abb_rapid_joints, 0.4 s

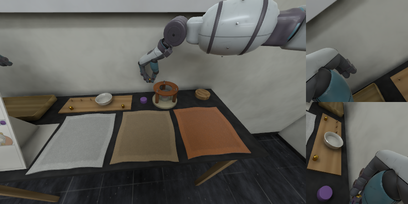R joints 145 42 -103 105 97 -49 -1, 760 -33 134, 10 -5 -99, 46 89 0, 3, tips 22 45 153, 30 67 154, 6 70 155. L joints 79 68 0 105 71 -101 15, 659 557 259, 0 0 -100, -100 0 0, 119, tips 21 13 152, 30 -130 154, 6 -130 154. Torso joints 279. Base. Head -5 42. Camera 261 -7 415, 74 -6 -67, -9 -100 0
T_ROB_R: MoveAbsJ [145.1,41.8,-103.4,105.3,97.3,-48.7,-0.8], vmax, fine, tool0;
T_ROB_R: g_MoveTo 3.1;
T_ROB_R: Set_thumb [22.0,44.7,153.1];
T_ROB_R: Set_index [30.2,66.7,154.2];
T_ROB_R: Set_middle [5.8,69.6,154.6];
T_ROB_L: MoveAbsJ [79.3,68.5,-0.1,105.5,70.7,-101.4,14.8], vmax, fine, tool0;
T_ROB_L: g_MoveTo 119.0;
T_ROB_L: Set_thumb [21.4,13.5,151.9];
T_ROB_L: Set_index [29.9,-129.6,153.6];
T_ROB_L: Set_middle [5.8,-130.1,154.5];
Set_torso [279.0];
Set_base [0.0,0.0,0.0];
Set_head [-5.0,42.0];

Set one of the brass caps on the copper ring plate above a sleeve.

T_ROB_R: MoveAbsJ [144.2,46.2,-102.5,103.4,100.9,-50.5,-8.4], vmax, fine, tool0;
T_ROB_R: g_MoveTo 0.0;
T_ROB_R: Set_thumb [22.6,61.4,147.4];
T_ROB_R: Set_index [29.5,58.0,150.6];
T_ROB_R: Set_middle [6.6,61.2,150.5];
T_ROB_L: MoveAbsJ [79.1,68.5,0.0,105.5,70.7,-101.3,14.7], vmax, fine, tool0;
